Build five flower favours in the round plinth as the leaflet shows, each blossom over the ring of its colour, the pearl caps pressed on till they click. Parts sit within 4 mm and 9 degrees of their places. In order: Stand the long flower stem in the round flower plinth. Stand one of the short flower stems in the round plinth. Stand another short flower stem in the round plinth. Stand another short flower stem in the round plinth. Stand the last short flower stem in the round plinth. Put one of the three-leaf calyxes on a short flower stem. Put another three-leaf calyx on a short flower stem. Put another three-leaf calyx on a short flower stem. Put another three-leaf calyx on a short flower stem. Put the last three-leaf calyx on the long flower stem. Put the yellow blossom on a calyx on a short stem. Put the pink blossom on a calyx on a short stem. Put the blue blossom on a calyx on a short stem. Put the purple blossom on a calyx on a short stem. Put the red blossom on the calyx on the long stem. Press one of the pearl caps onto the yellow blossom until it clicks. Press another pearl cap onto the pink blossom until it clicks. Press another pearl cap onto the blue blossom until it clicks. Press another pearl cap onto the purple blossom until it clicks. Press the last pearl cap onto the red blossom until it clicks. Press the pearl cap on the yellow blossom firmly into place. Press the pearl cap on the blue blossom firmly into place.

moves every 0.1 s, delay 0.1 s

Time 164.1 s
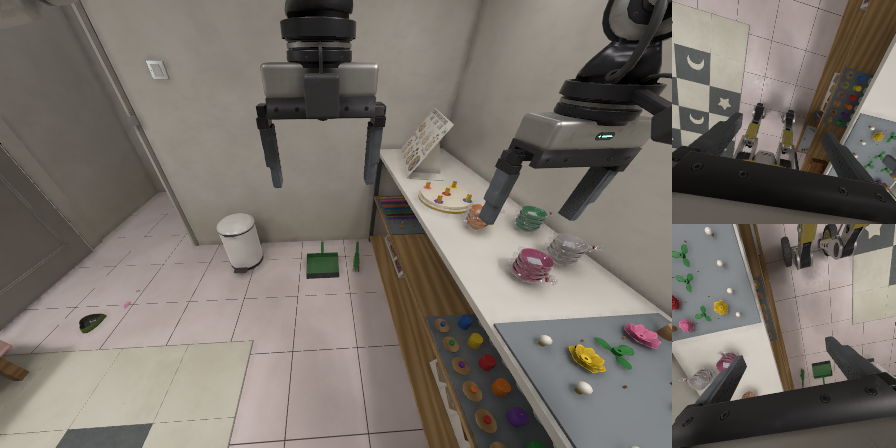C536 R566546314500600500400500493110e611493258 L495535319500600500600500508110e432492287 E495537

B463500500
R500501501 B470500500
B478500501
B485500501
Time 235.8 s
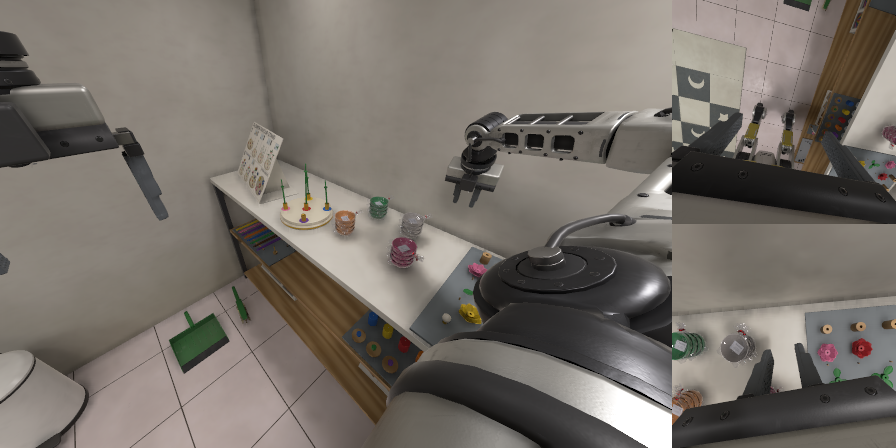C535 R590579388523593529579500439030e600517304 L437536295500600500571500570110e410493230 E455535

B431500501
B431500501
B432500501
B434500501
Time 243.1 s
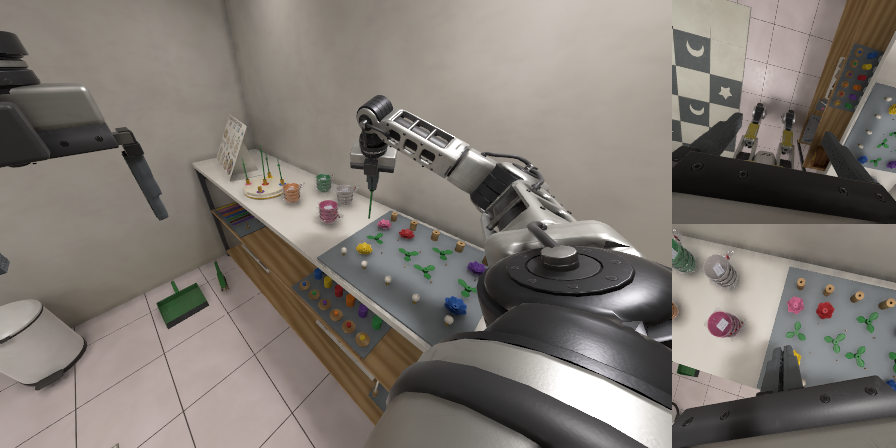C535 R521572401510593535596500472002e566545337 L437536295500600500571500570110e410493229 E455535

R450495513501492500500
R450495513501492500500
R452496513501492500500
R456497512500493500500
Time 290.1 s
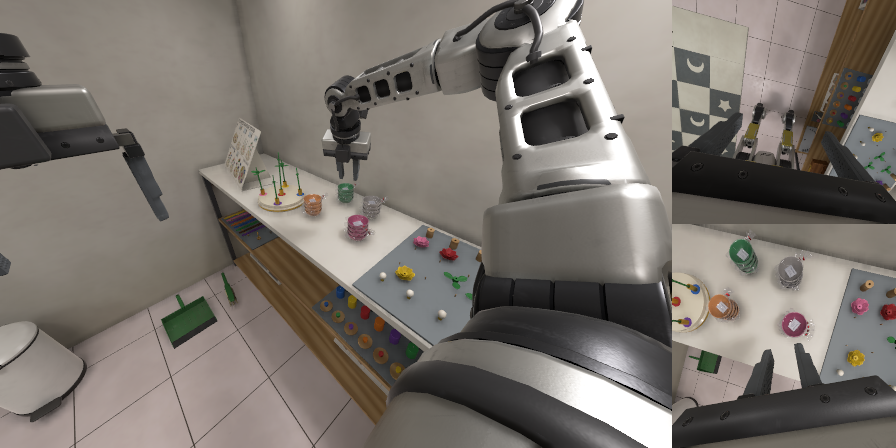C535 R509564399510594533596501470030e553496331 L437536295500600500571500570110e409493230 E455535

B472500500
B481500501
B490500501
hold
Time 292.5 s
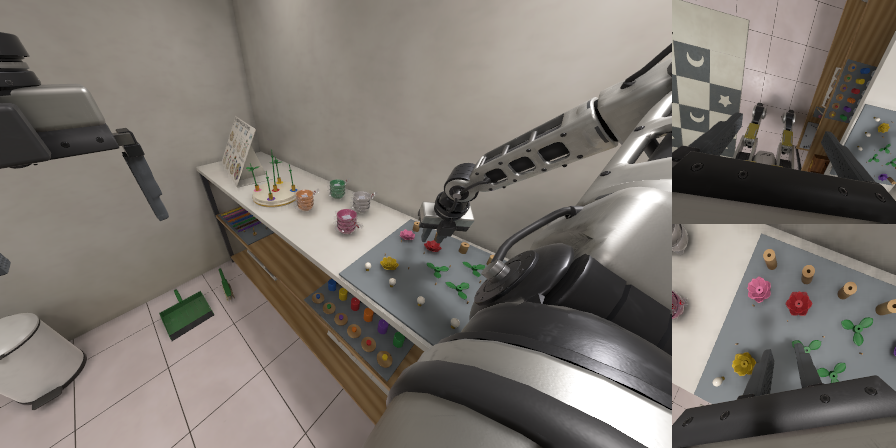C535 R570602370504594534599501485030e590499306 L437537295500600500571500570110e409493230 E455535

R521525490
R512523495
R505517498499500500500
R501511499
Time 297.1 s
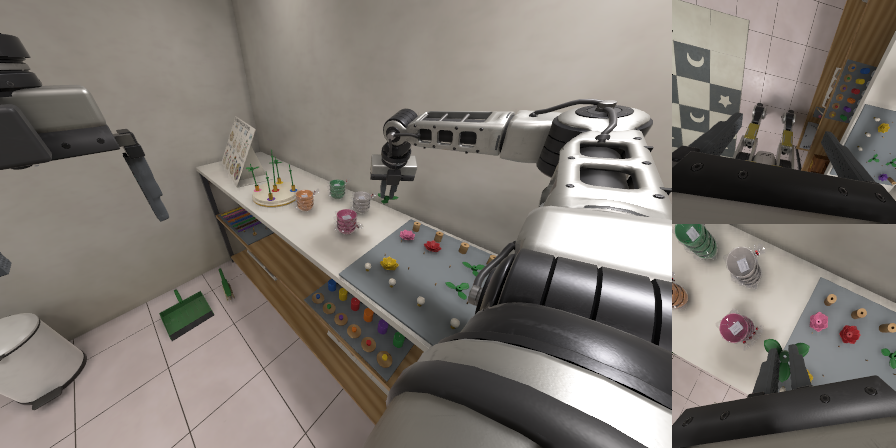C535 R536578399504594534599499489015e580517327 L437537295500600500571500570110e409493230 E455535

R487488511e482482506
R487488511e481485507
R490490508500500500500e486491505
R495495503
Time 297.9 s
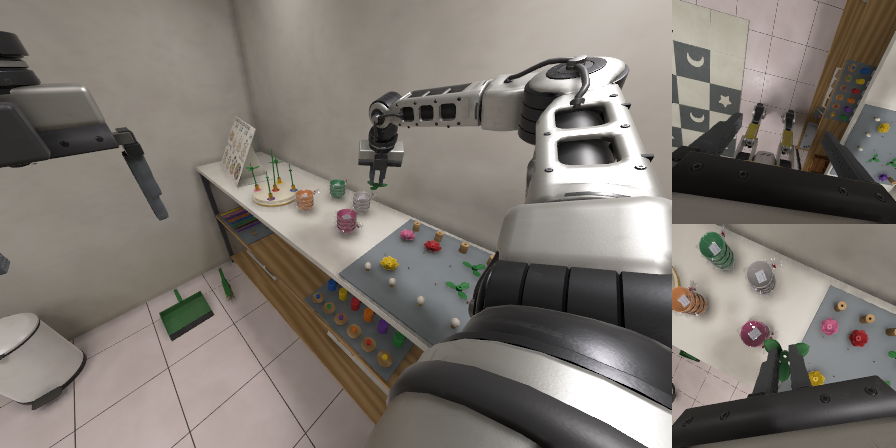C535 R530571404504594534599500488015e572510330 L437536295500600500571500570110e410493230 E455535

B510500500
B519500500
B529500500
B538500499
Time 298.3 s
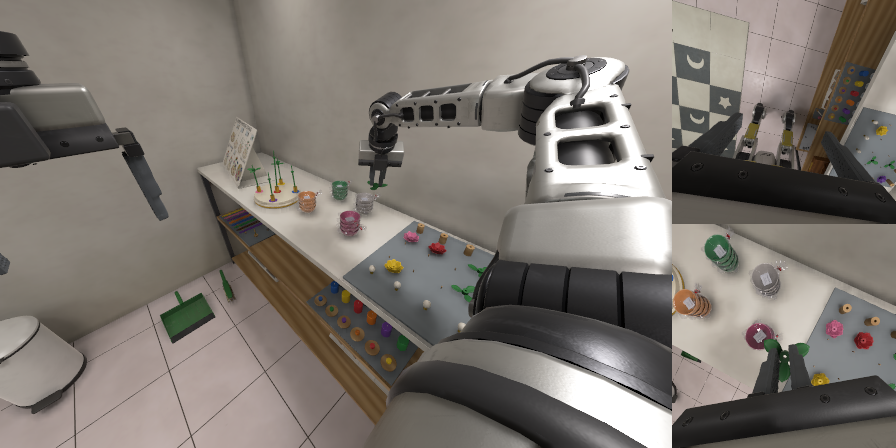C535 R530571404504594534599500488015e572510330 L437536295500600500571500570110e409493230 E455535

B546500499
B553500499
B559500499
B563500499
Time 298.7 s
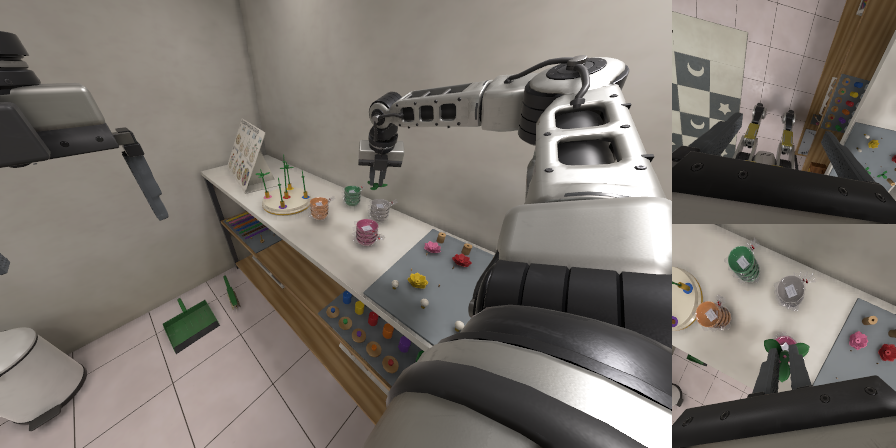C535 R530571404504594534599500488015e572510330 L437536295500600500571500570110e409493230 E455535

B566500499
B567500499
B567500499
B565500499
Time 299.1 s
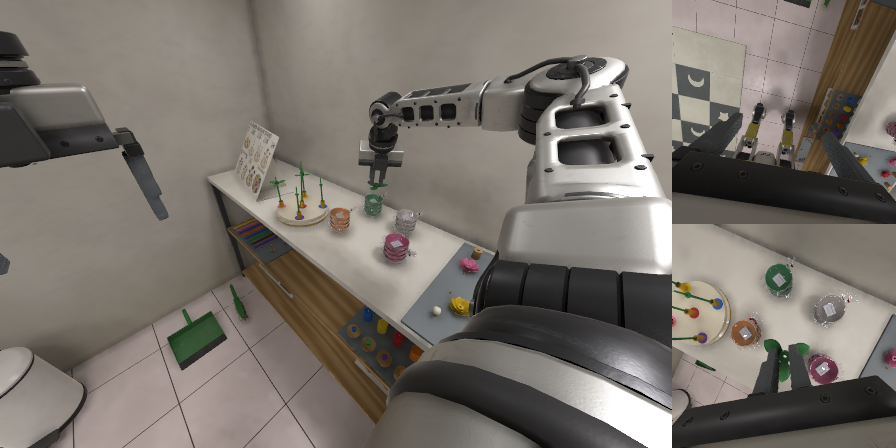C535 R530571404504594534599500488015e572510330 L437536295500600500571500570110e410493229 E455535

B561500500
B556500500
B551500499
B544500499
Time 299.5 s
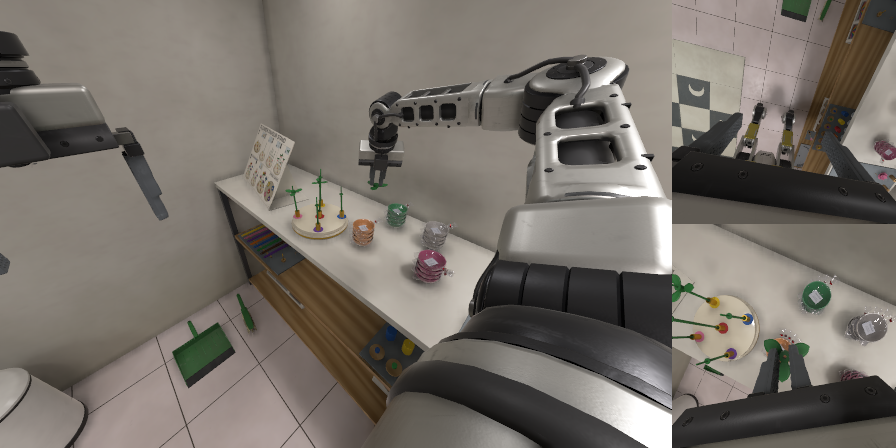C535 R530571404504594534599500488015e572510329 L437536295500600500571500570110e410493229 E455535

B536500499
B526500500
B516500500
B507500500
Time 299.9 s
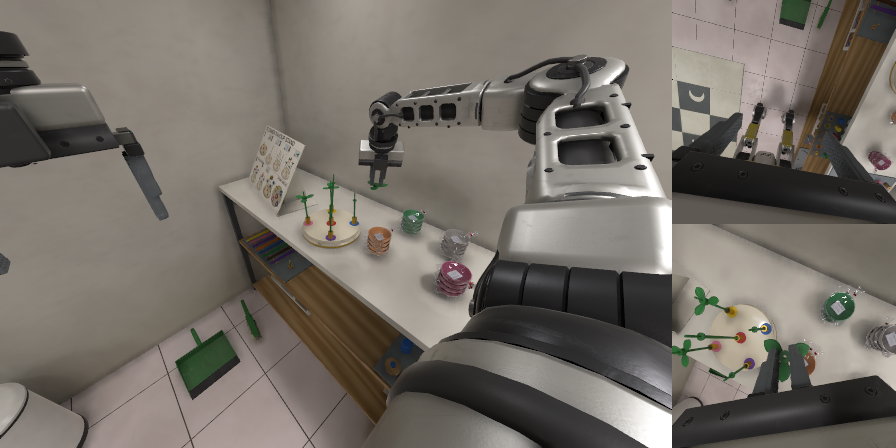C535 R530572404504594534599500488015e572510329 L437537295500600500571500570110e410493229 E455535

hold
hold
hold
hold
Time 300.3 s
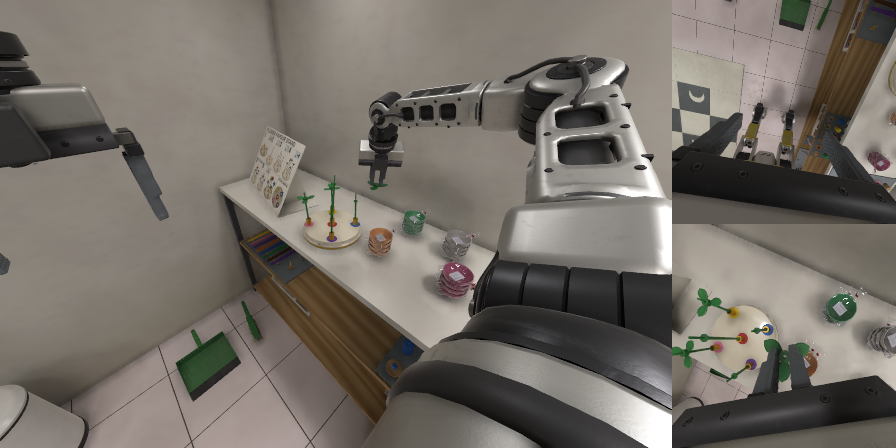C535 R530571404504594534599500488015e572510330 L437536295500600500571500570110e409493230 E455535

R495503501500501500500
R490506502
R491509502
R495511502
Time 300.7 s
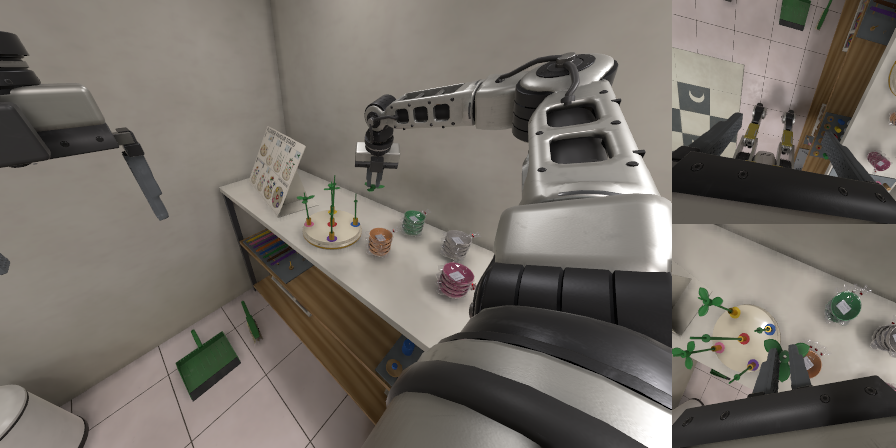C535 R527574405505594534599500487015e569509331 L437536295500600500571500570110e410493230 E455535

R498512501
R499510500
R500507499
R500505500
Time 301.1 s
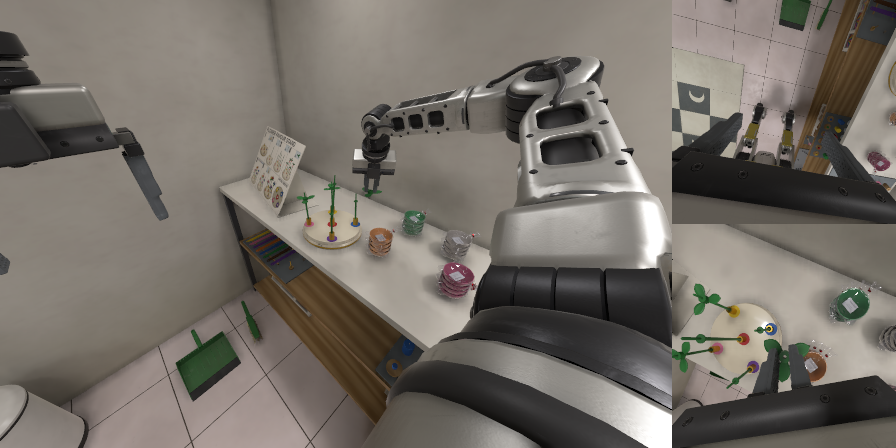C535 R526578405504594534599500487015e568510332 L437536295500600500571500570110e410493230 E455535

R500503500500501500500
R500501500
hold
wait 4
R496500506
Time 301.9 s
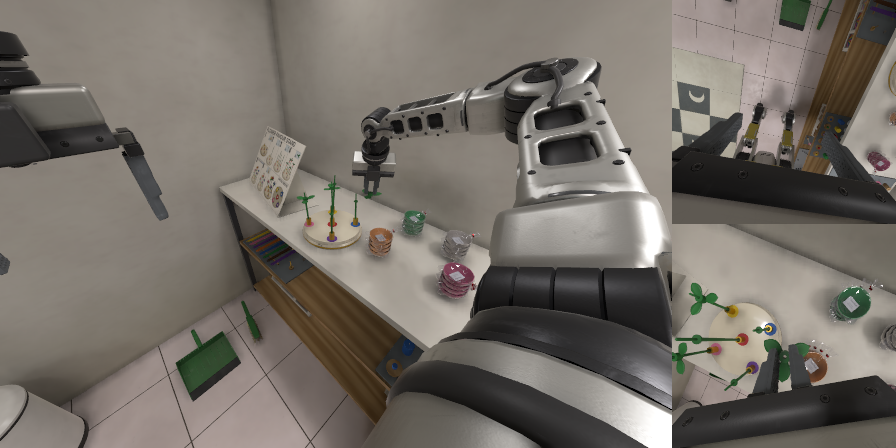C535 R526579405505594534599500486015e568510332 L437536295500600500571500570110e410493230 E455535

R491500513
R488501517
R486500519
R486501519
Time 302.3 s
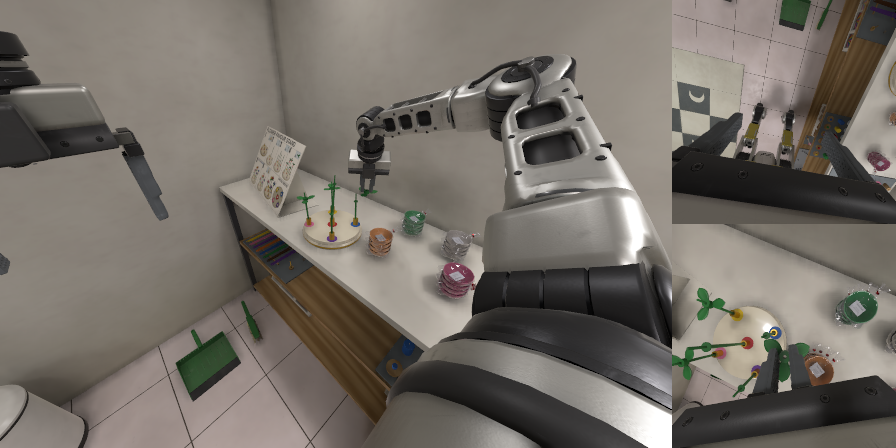C535 R522579411505594534599500486015e558510336 L437536295500600500571500570110e410493230 E455535

R487503517
R490505513
R494507509
R497506505
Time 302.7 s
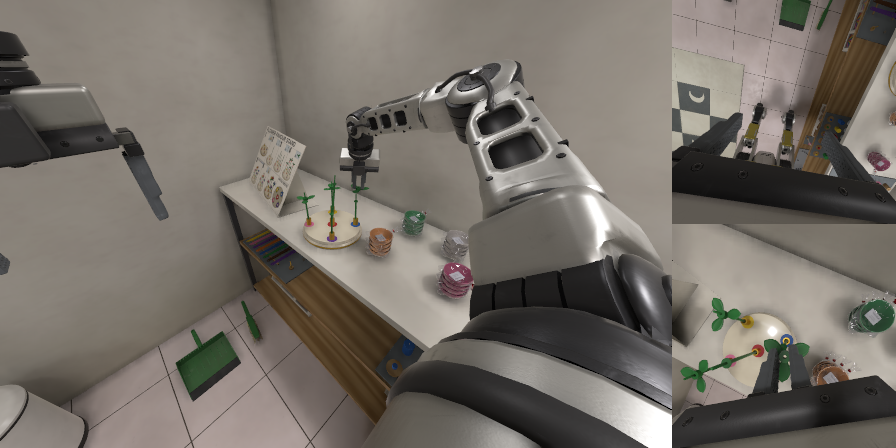C535 R517581418505594534599500486015e550512339 L437536295500600500571500570110e410493230 E455535

R499505501
R500504500
R501505500
R500505500
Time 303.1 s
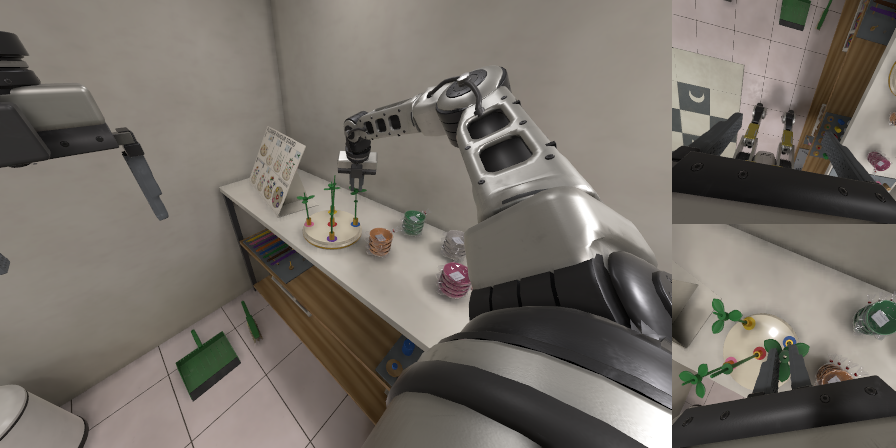C535 R517583418505594534599500486015e549513339 L437536295500600500571500570110e410493230 E455535

R500505500
R501509501
R502513503
R502515504
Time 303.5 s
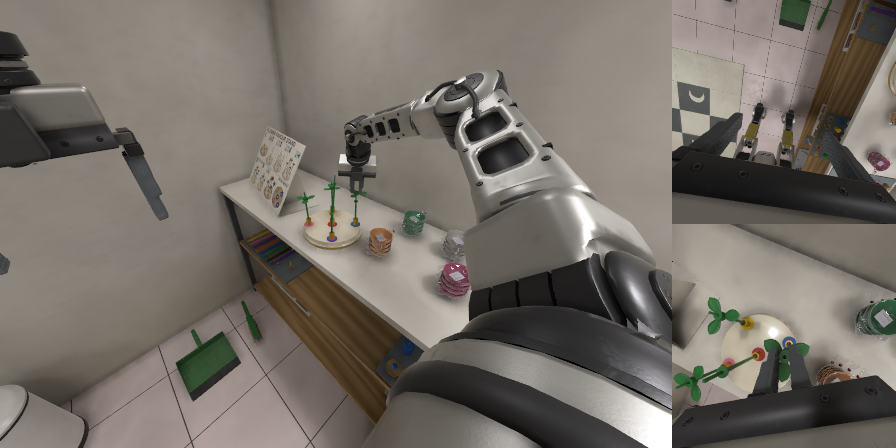C535 R517587419505594534599500486015e548515340 L437536295500600500571500570110e410493230 E455535

R502513504
R502508503
R500503501
hold
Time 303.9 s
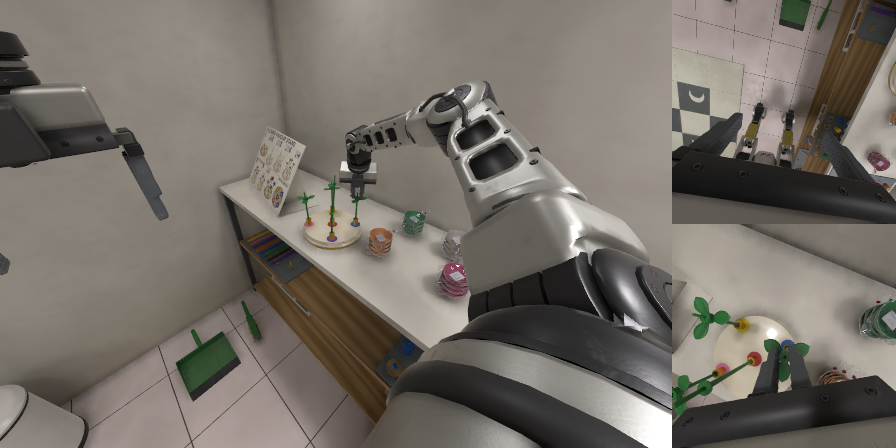C535 R518591420505594534599500486015e547517341 L437536295500600500571500570110e410493230 E455535

hold
hold
R500500500500500500515
hold
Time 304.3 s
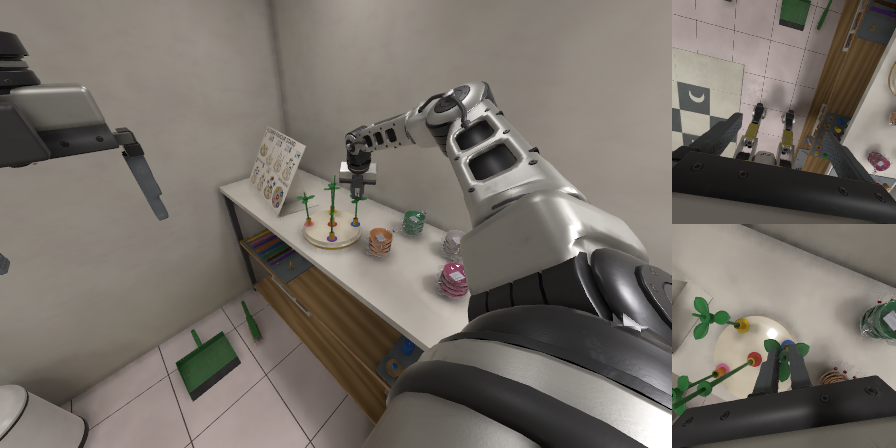C535 R518591420505594534599500486030e547517341 L437536295500600500571500570110e410493230 E455535

hold
hold
R501495500
R501486500
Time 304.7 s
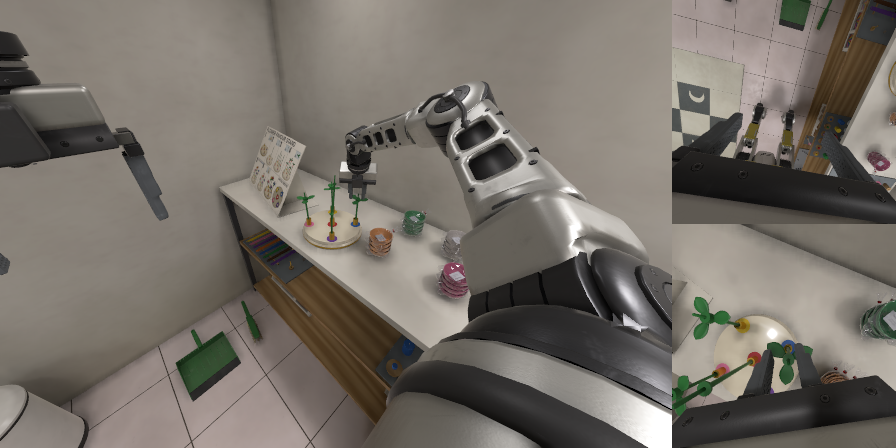C535 R518591420505594534599500486030e547517340 L437536295500600500571500570110e410493230 E455535

R504478496500501500500
R512473487499503500500
R521476479499505500500e534487488
R527486472500507500500e542492485
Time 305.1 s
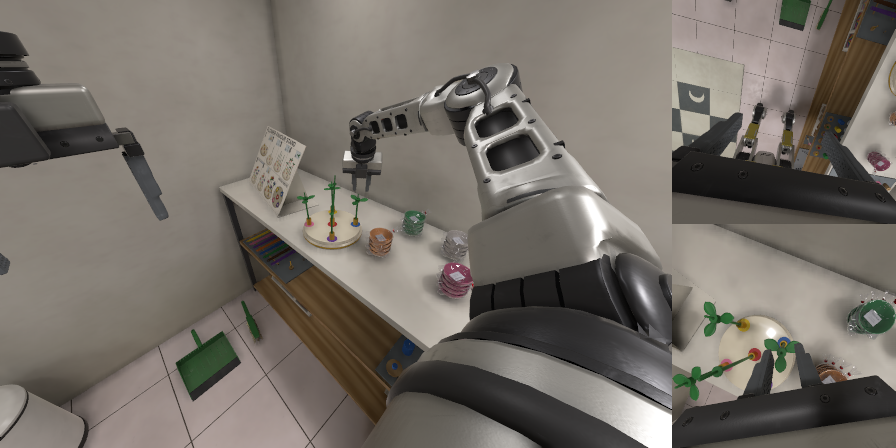C535 R523580415506594534598500482030e556511337 L437536295500600500571500570110e410493230 E455535

R525496473500507500500
R519500479500505500500
R511501488499503499500
R504501495
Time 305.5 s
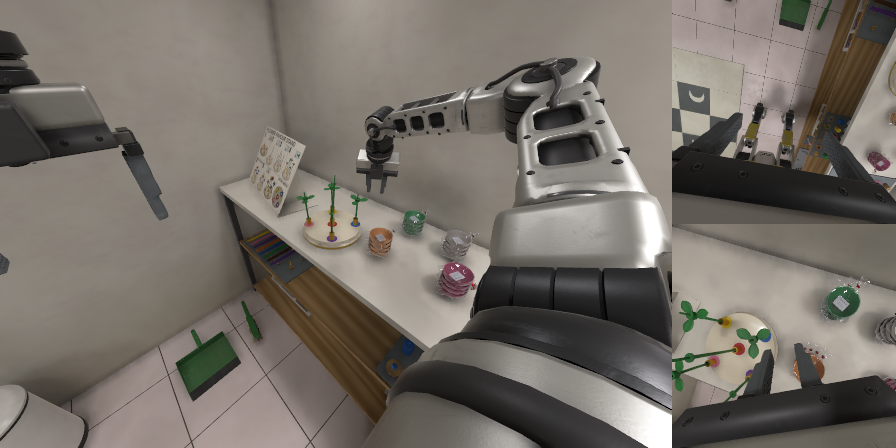C535 R531579406508594533597500475030e569510332 L437536295500600500571500570110e409493230 E455535

R501500499
R500500500500500500500
hold
R500500500
B497500500
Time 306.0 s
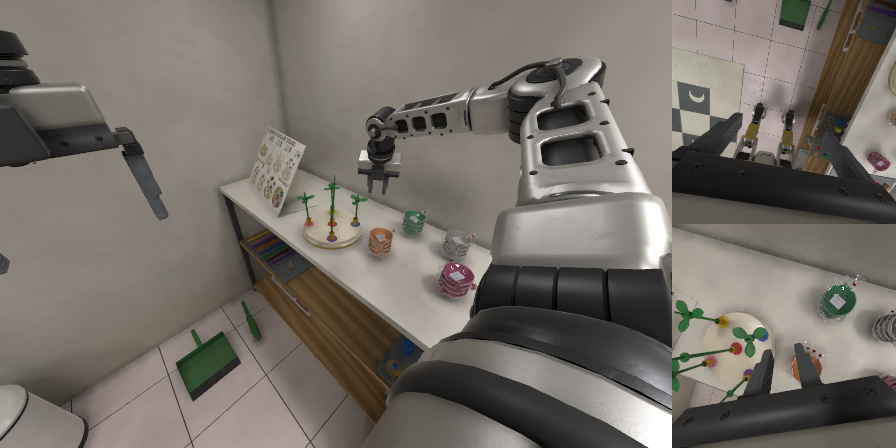C535 R531579406509594533597500475030e569510331 L437536295500600500571500570110e410493230 E455535

B491500500
B483500500
B473500500
B464500500
